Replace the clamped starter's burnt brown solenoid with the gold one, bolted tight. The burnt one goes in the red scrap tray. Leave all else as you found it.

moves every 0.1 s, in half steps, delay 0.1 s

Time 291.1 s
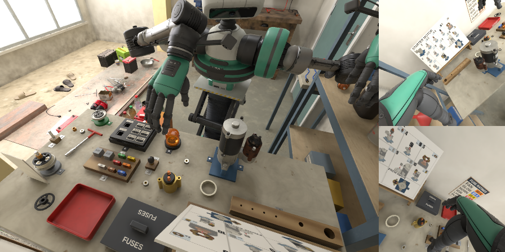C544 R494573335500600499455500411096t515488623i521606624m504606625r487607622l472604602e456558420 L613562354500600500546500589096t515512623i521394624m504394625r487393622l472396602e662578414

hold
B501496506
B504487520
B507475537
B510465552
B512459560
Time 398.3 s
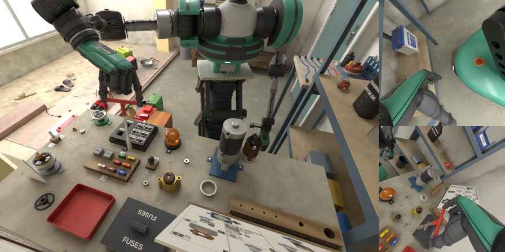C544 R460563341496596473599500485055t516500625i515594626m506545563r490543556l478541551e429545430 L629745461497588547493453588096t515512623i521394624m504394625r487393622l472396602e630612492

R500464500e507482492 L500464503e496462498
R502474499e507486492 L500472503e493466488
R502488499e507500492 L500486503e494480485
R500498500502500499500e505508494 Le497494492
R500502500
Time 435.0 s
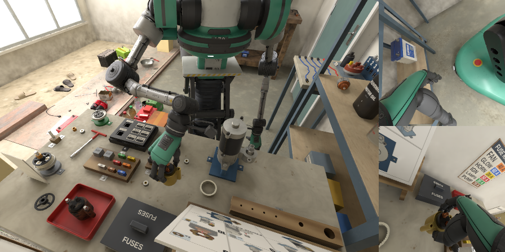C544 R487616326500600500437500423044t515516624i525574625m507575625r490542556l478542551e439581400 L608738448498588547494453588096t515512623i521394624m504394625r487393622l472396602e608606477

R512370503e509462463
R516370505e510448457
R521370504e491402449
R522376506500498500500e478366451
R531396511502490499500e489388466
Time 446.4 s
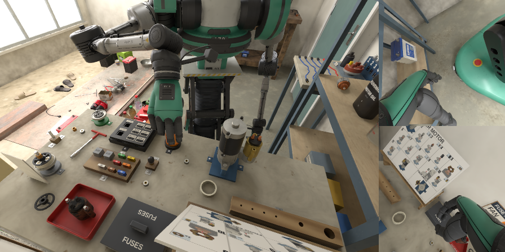C544 R487583326500600500497500400007t515536622i523558624m506558623r490540565l479539559e420551401 L608738448497588547494453588096t515512623i521394624m504394625r487393622l472396602e608606477

R380506468500526500500t502519493i499492497m500492497r500500497l500501498
R379506466500526500500t500499500i500501500m500501500r500500501l500500501
R379506466500524500500t499490503i501506502m500506502
R380506468498524501500r500500502l500500502
R380506468498526501500
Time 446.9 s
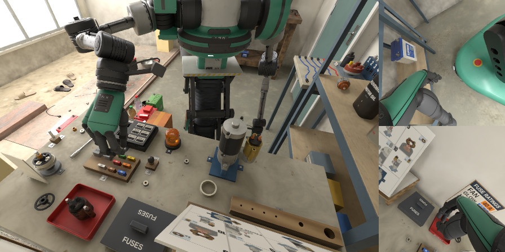C544 R454584317500600500474500403011t515534624i524561625m506561625r490540566l479539560e413549411 L608738448497588547494453588096t515512623i521394624m504394625r487393622l472396602e608606476

R382506467500526500500
R386512469500524500500
R394522473500522500500e496496505
R412548476498516501500
R433574481498510501500
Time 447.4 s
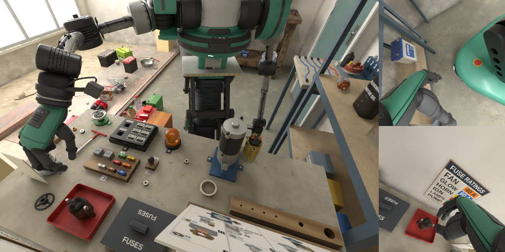C544 R425590309501600500455500411014t515532624i524561626m506562625r490540566l479539560e411548413 L608738448497588547494453588096t515512623i521394624m504394625r487393622l472396602e608606476

R449600486
R460614487
R464620489
R468612491
R484572495
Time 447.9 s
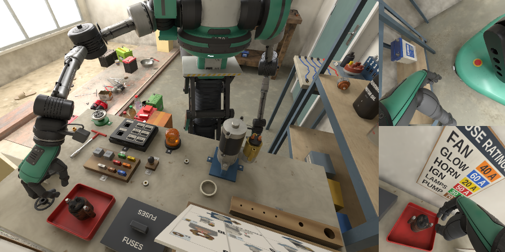C544 R413619306501600500453501412014t515532624i524561626m506562625r490540566l479539560e414556411 L608738448497588547494453588096t515512623i521394624m504394625r487393622l472396602e608606476

hold
R503502500
hold
hold
hold
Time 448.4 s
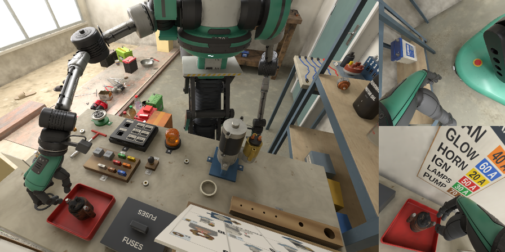C544 R413622306501600500453500412014t515532624i524561626m506562625r490540566l479539560e415558411 L608738448497588547494453588096t515512623i521394624m504394625r487393622l472396602e608606476

R502518499501502502500
R503532500501504502500
R503532500
R501522502
R500516500
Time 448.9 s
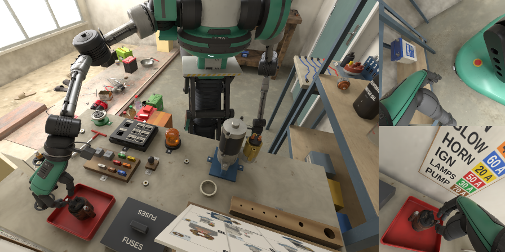C544 R413628306500600500451500413014t515532624i524561626m506562625r490540566l479539560e416560410 L608738448497588547494453588096t515512623i521394624m504394625r487393622l472396602e608606476

R500512500e502498499
R500508500e500494497
hold
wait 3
Rt500502500i500497500m500498500
R501498502t500505500i500494500m500496500
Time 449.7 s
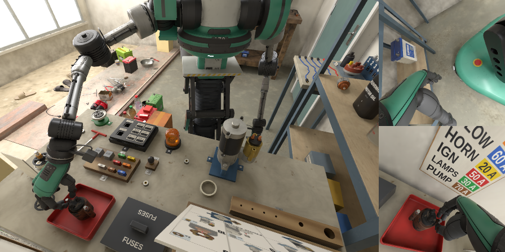C544 R413630306500600500451500413014t515532624i524561626m506562625r490540566l479539560e416560409 L608738448497588547494453588096t515512623i521394624m504394625r487393622l472396602e608606476

Rm500495500
Rt500504500i500496500m500495500
Rt500504500i500500499m500495500
Rt500504500m500495500
Rt500504500m500495500
